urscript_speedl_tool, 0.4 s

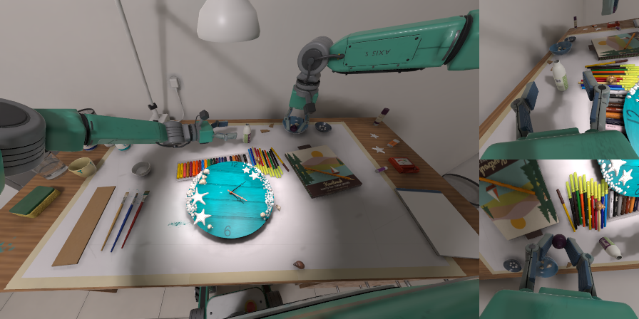R 192 340 462, 0 100 0, -95 0 30, 24. L -39 398 524, 88 23 42, 43 0 -90, 76. Base. Head -10 48. Camera 496, 0 74 67, 100 0 0

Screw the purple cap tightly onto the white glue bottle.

speedl(in_tool([-0.037, 0.133, 0.009, -0.01, -0.01, -0.56]), a=5) # right
rq_move(254) # right
speedl(in_tool([-0.065, -0.010, 0.092, 0.00, 0.00, 0.00]), a=5) # left
rq_move(101) # left
set_base([0.000, 0.000, 0.000])
set_head([0.00, 0.00])
